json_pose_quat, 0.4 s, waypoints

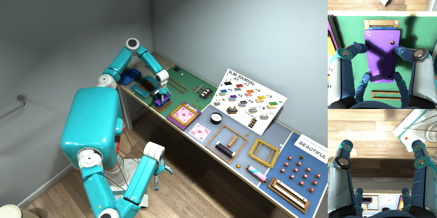R 352 -300 248, 1 -1 -100, 0 100 -1, 126, tips 0 -73 123, 72 0 123, 0 72 123, -72 0 123. L 403 342 78, 0 0 -100, -100 0 0, 69, tips 0 39 123, 44 0 123, 0 -44 123, -41 0 123. Base. Camera 379 -676 1194, 2 63 -77, 100 -4 -1
{"right": {"position": [0.352, -0.300, 0.248], "rotation": [0.004, 0.000, 1.000, -0.003], "gripper": 0.126, "thumb": [0.000, -0.073, 0.123], "index": [0.072, 0.000, 0.123], "middle": [0.000, 0.072, 0.123], "ring": [-0.072, 0.000, 0.123]}, "left": {"position": [0.403, 0.342, 0.078], "rotation": [0.000, -0.706, 0.708, 0.001], "gripper": 0.069, "thumb": [0.000, 0.039, 0.123], "index": [0.044, 0.000, 0.123], "middle": [0.000, -0.044, 0.123], "ring": [-0.041, 0.000, 0.123]}, "base": [0.000, 0.000, 0.000]}

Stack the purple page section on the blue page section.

{"left": {"position": [0.403, 0.342, 0.076], "gripper": 0.055, "thumb": [0.000, 0.013, 0.114], "index": [0.005, 0.000, 0.109], "middle": [0.000, -0.005, 0.109], "ring": [-0.003, 0.000, 0.108]}}
